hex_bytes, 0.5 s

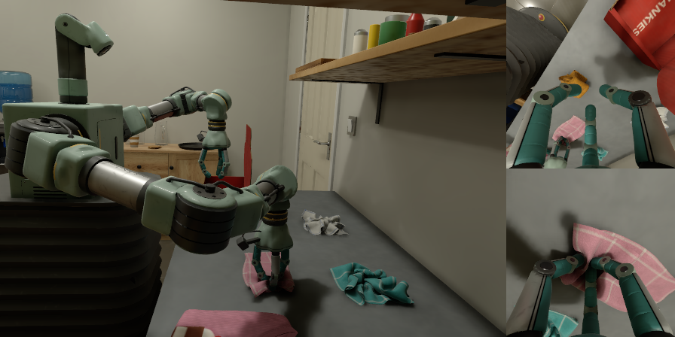R 61 428 760, 0 100 0, -11 0 99, 9, tips 0 -20 147, 8 5 146, -8 5 146. L -116 257 1153, 0 100 0, 26 0 97, 33, tips 0 24 147, 21 -12 147, -21 -12 146. Base. Camera 443, 1 20 98, 100 -4 0

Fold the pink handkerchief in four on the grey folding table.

8028097E8800800800FEE8008197F97BB7D57FF83C7D9806802804801800800800C47800800800800800800800800800800800800
